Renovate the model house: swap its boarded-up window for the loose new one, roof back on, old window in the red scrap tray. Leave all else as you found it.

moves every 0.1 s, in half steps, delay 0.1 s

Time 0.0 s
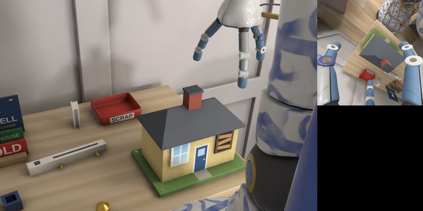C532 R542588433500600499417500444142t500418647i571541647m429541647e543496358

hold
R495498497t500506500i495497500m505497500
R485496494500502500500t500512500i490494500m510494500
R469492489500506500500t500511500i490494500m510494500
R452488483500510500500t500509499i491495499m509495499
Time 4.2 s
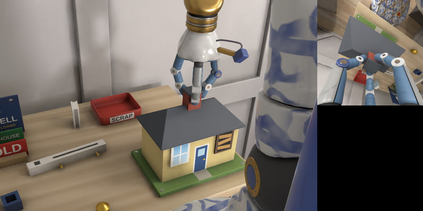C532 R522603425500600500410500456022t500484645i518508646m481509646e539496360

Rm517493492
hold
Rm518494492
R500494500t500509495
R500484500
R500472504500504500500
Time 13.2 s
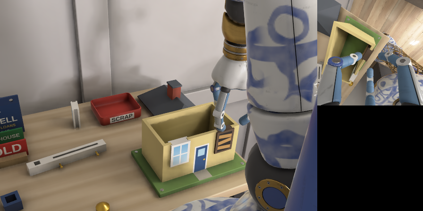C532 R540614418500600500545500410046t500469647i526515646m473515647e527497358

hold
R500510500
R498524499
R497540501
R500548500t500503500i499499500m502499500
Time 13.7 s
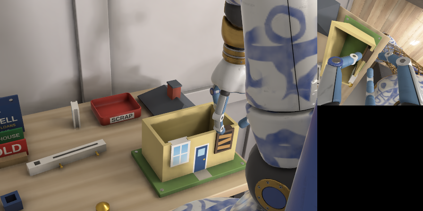C532 R540618418500600500545500411046t500469647i526515646m473515647e525499362

R500538500t500505500i497498500m504498500
R501524498t500505500
R501514498t500505500i497498500m504498500
Rt500505500i497498500m504498500
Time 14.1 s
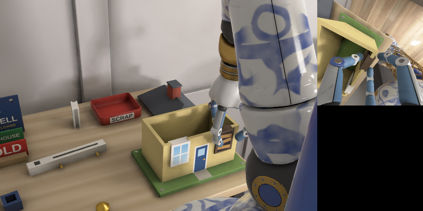C532 R540625418500600500545500410038t500474647i524514646m476514647e522502367

Rt500505500i497498500m504497500
Rt500505500i497498500m504497500
Rt500500499i497498500m504497500
Rt500499499i497498500m504498500
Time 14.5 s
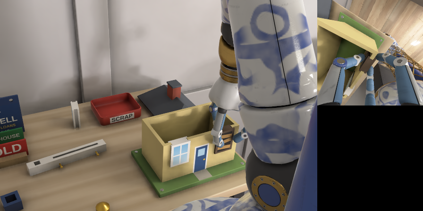C532 R540626418500600500545500411029t500478647i521512646m481511647e522502367

Ri496498500m504498500
Rm505498500
Ri496498500m504498500
Ri496498500m505497500
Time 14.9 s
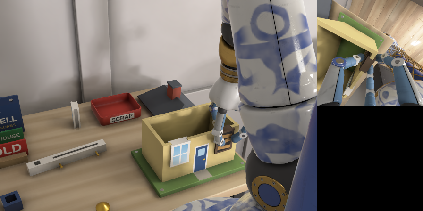C532 R540626418500600500545500411024t500476647i517510646m486509647e523502367

Rm505497500
Ri496498500m502498500
Ri496498500m499500499
Ri496498500
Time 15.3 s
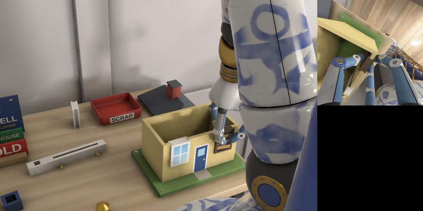C532 R540626418500600500545500411019t500476647i513508646m489507647e523502367

Ri496497500
Ri496497500
Ri496497500
Rt500502499i498498498m502499499
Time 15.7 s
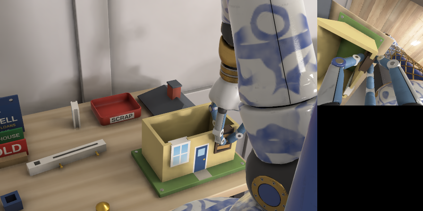C532 R540626418500600500545500411018t500476647i509506647m488507646e523502367

Rt500508497i492494494m508495496
Rt500513495i487491490m513492492
Rt500514495i487490491m513492492
R500498500i490490493m510492494
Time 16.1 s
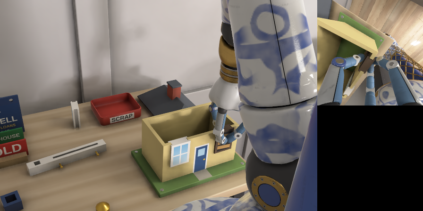C532 R540626418500600500545500411011t500477646i505506645m492506644e523502367

R500488500t500513494m509492494
R500474500
R500462500t500512495i488491492m511492493
R499452502
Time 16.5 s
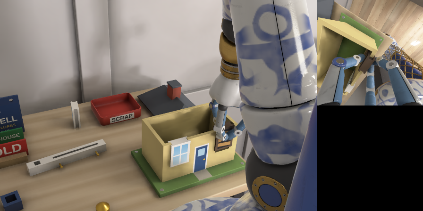C532 R540622418500600500545500411010t500477646i505505645m493506644e524500363

R499448502
R497446501
R495444504500496500500
R488442509500488500500
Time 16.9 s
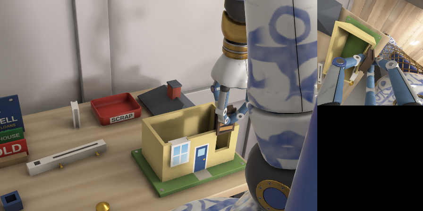C532 R540610418500600500545500411010t500477646i504505645m493505644e531496354

R470452524498474499500
R452468542498460499500
R432488560500442500500
R416502571500428500500
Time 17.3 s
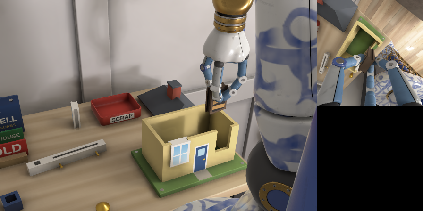C532 R532601425500600500566500424010t500477646i504505645m493505644e526497357

R410510577500422500500
R407514580500420500500
R409520579502422501500
R409530579502422501500
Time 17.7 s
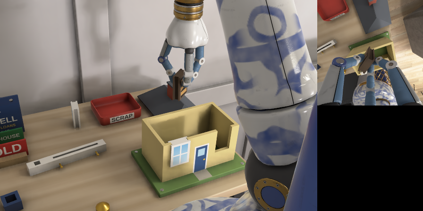C532 R512603442501600499597499474010t500477646i504505645m493505644e514507371

R411540575502424501500
R415550573501426503500
R418556572501428503500
R419556571502430504500
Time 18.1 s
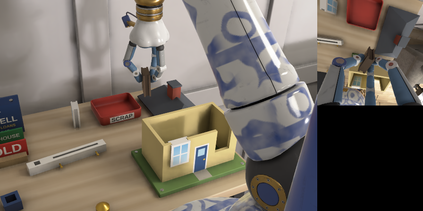C532 R493612459501600499595499531010t500477646i504505645m493505644e506522388

R428548562503438502500i489490492
R442538552503448502500
R458532536501462503500
R477530524501478503500
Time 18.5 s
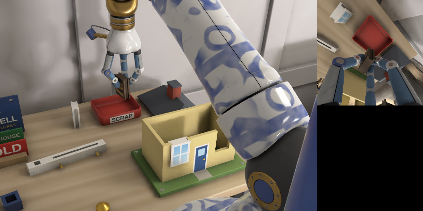C532 R478622471501600499573500569010t500477646i504505645m493505644e503538399

R490524513503490502500
R496516502
R500510500
R500506500
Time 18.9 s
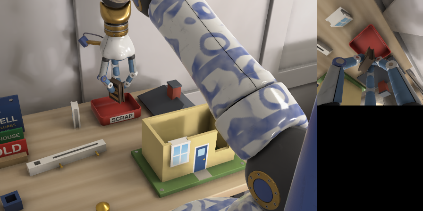C532 R476627473500600500568500574010t500477646i504505645m493505644e502541400

hold
hold
hold
R508508507496498502500
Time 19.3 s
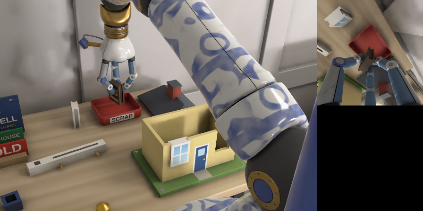C532 R476627474500600501568500574010t500477646i504505645m493505644e502541400

R513520513492498505500
R514536511495498504500
R507544504498498503500
R502534501
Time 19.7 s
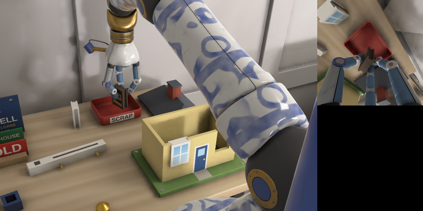C532 R478634475497600497566504575010t500477646i504505645m493505644e505546404

R500522500t500510496i492492494m508495495
R500510500t500503499i497497498m503498498
Rt500499500i501500500m499500500
Rt500499500i501501500m499501500
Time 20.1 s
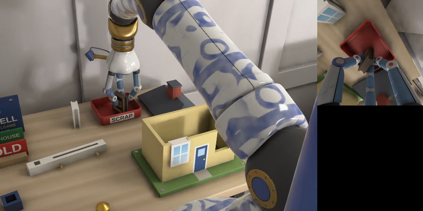C532 R478637475497600497566505575012t500476647i505506645m492506644e504547405

Rt500499500i502501500m498501500
Rt500498500i502501500m498501500
Rt500495499i507503500m493503500
Rt500489500i518509501m485508502
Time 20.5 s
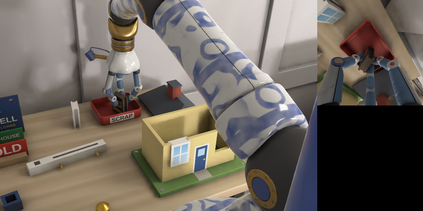C532 R478637475497600497566505575018t500473647i508507645m489507644e504547405

Rt500491500i518508501m485508502
Rt500496500
Rt500502500i507503501m494503501
Rt500504500m497501500
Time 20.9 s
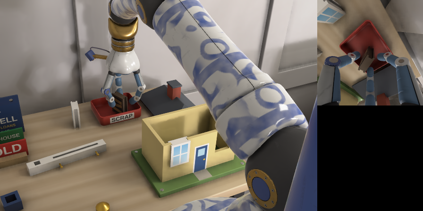C532 R478637475497600497566505575046t500465647i525515646m475515647e504547405

hold
Rt500502500
hold
hold
R500488500t500501500
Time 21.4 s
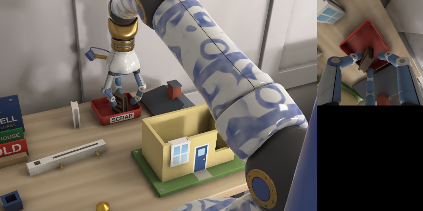C532 R478637475497600497566505575046t500469647i526516647m473515646e504547405

R498474499
R496454495500504500500
R490440489498508499500
R475444479499514497500
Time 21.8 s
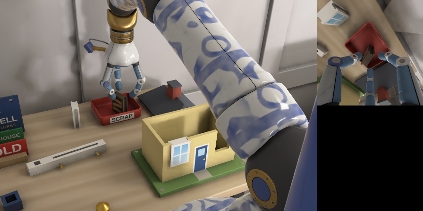C532 R477628474497600497569505573045t500470646i526516647m473515646e504543403

R458458466501524498500
R433476451501538498500
R416490446500548496500
R414502456500546496500
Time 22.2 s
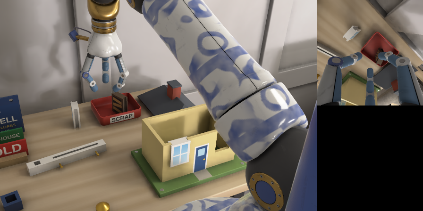C532 R463622465499600498586502551045t500470646i526516647m473515646e497538394

R424508471501540498500
R448512486501528498500
R466514491501516498500
R481514496502508501500
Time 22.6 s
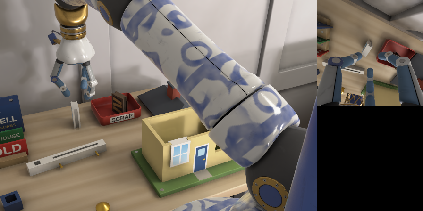C532 R451624461501600499595500531045t500470646i526516647m473515646e490544392

R494512499
R502506501
R502504501
hold
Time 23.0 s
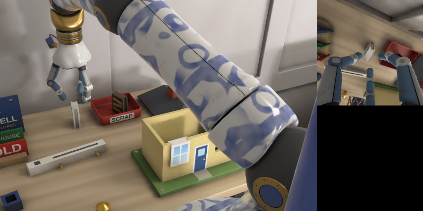C532 R450626461500600500595500530045t500470646i526516647m473515646e489544392

hold
hold
R502510501
R501526503
R501540503
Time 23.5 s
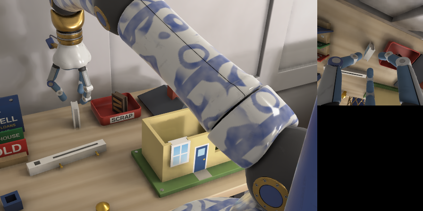C532 R450628461500600500595500530045t500470646i526516647m473515646e489546392

R502548501t500502500i497498500m502499500
R500542500t500505500i495497500m504498500
R500528500500500500500
R500514500t500505500i495497500m504498500
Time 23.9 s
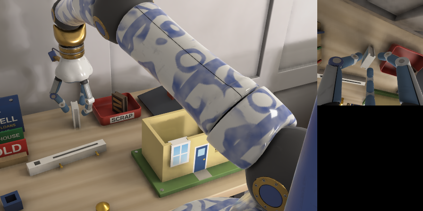C532 R450637461500600500595500530039t500473646i523514647m476514646e488550394

Rt500505500i495497500m504498500
Rt500505500i495497500m504498500
Rt500505500i495497500m504498500
Rt500505500i495497500m504497500
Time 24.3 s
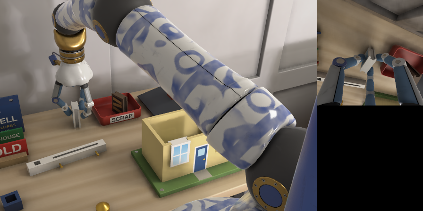C532 R450639461500600500595500530028t500479647i518511647m480512646e488550394

Rt500499500i495497500m504497500
Rt500499500i500499499m504497500
Rm505497500
Rm505497500
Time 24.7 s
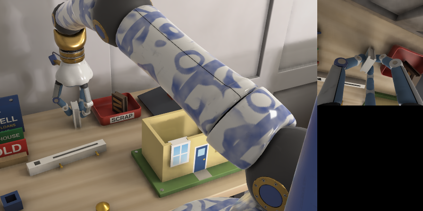C532 R450639461500600500595500530023t500478647i515509647m484510647e488550394

Rm505497500
Rm505496499
Rm505496499
Rt500505498i497498498m504496497
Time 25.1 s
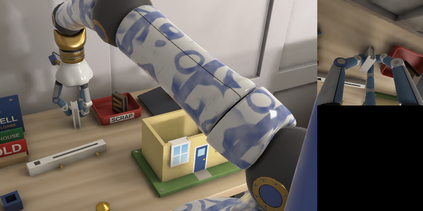C532 R450639461500600500595500530021t500478647i516510646m488508647e488550394

Rt500512495i489493494m511492493
Rt500518492i482490490m516489488
Rt500519491i484490491m516487488
Rm513487490
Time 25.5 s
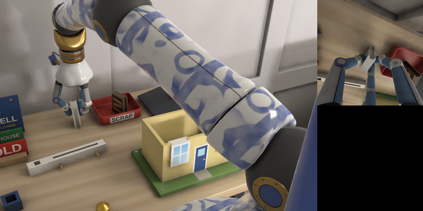C532 R450639461500600500595500530011t500479647i508507643m495508644e488550394

Ri491490494
R501496498t500517492
R504486498500502500500
R509472496500504500500
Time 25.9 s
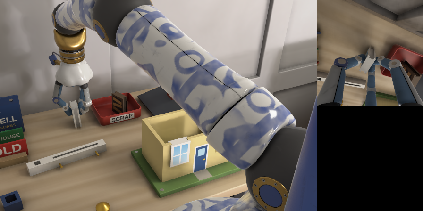C532 R450638461500600500596500530010t500480647i507507643m496507644e488549393

R519452491500510500500i489491492m510487491
R535436484500516500500
R560428473500526500500e516416456
R580428463502536501500
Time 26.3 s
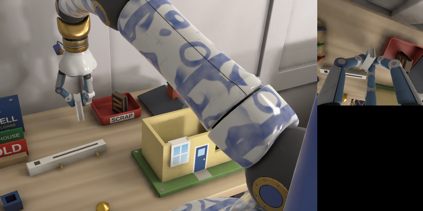C532 R456627458500600500598500520010t500479647i507507643m496507644e491535387

R594434455502542501500m509486491
R603440452500546500500
R604444450500548500500
R607448449500548500500
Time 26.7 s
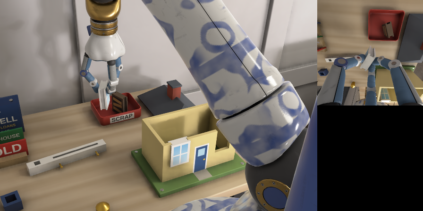C532 R477613448498600503599502487010t500479647i507507643m496507644e501515373

R609456448499550502500
R612468448499550502500
R615482447499552502500t500518491m508485491
R615492447499552502500
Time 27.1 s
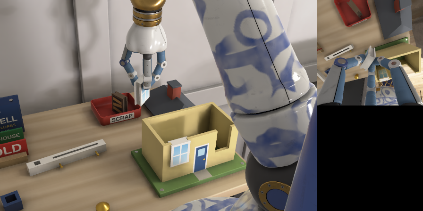C532 R501604436497600504587505452010t500479647i507507643m496507644e515502361

R615498447499552502500
R615500447499552502500
R607500449499548502500
R594502455500544500500t500517492m513488490
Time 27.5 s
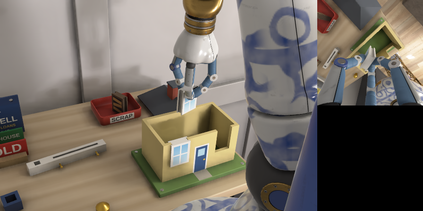C532 R526604424496600506562507422010t500479647i507507643m496507644e530495352

R570508467500532500500
R547512479500520500500
R524514491498512499500
R508512498
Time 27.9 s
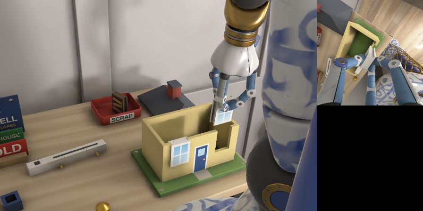C532 R539606418496600507544508411010t500479647i507507643m496507644e536494349

R502508501
R502506501501500498500
hold
hold
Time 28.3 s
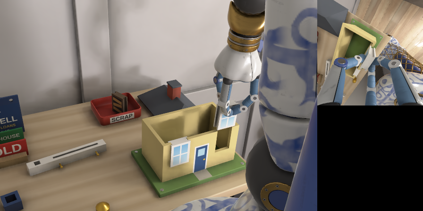C532 R540608418497600507543508410010t500479647i507507643m496507644e535494350

hold
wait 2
R497502501
R497506501498498496500
R497506501497498494500
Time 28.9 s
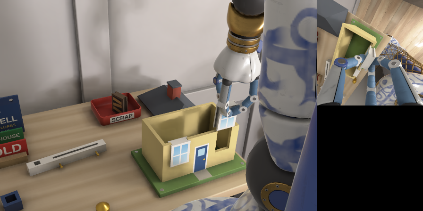C532 R540609418498600506543507410010t500479647i507507643m496507644e533495351

R499504502
R500504500
R500506500
R500508500
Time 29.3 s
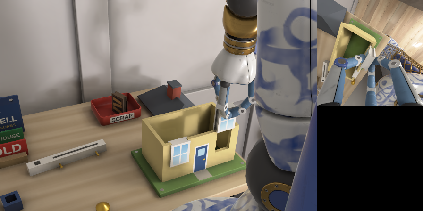C532 R540610418499600506544505410010t500479647i507507643m496507644e531495352

R500510500
R500508500
hold
hold
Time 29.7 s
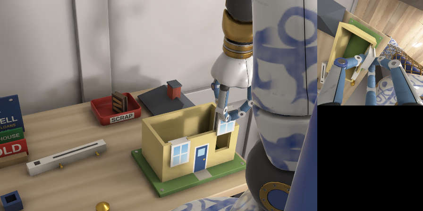C532 R540611418499600506544505410010t500479647i507507643m496507644e530496354

hold
R500508500
R500520500
R500532500
R502540501
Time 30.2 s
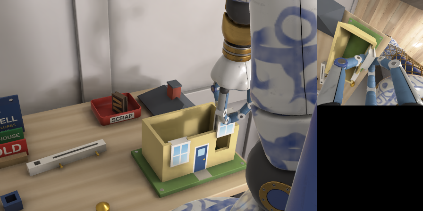C532 R539615418499600505544505410010t500479647i507507643m496507644e527497357

R503540499
R501534498
R500524500502502501500
R500514500t500513494i492493494m510491492
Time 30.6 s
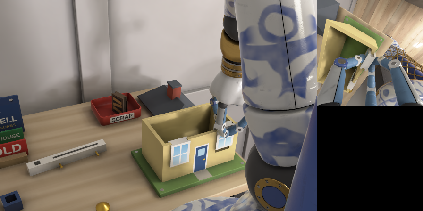C532 R540623418499600505543505410010t500479647i507507643m496507644e524500363

Rt500505498i497498498m503497498
Rt500499500i501500500m499500500
R500500500t500499500i501501500m499500500
Rt500498500i501501500m498501500
Rt500498500i502501500m498501500
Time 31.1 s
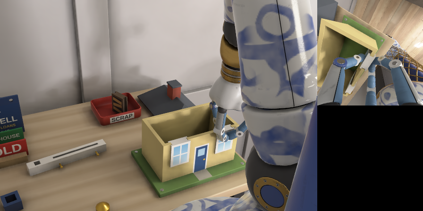C532 R540624418499600506543506410014t500477647i509508643m494508644e524500364

Rt500495500i506503501m493503501
Rt500490499i514506502m482507501
Rt500493500i514506503m483506502
Rt500497499i511504502m487504501
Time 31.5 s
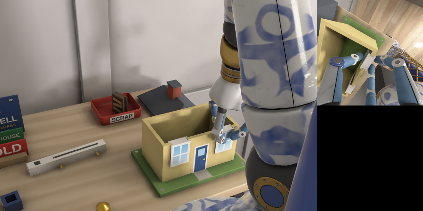C532 R540624418499600506543506410037t500468647i520513645m481513646e524500364

Rt500501500i506502501m493502501
hold
hold
Ri501500500
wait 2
R500488500t500497500i504502500m496502500
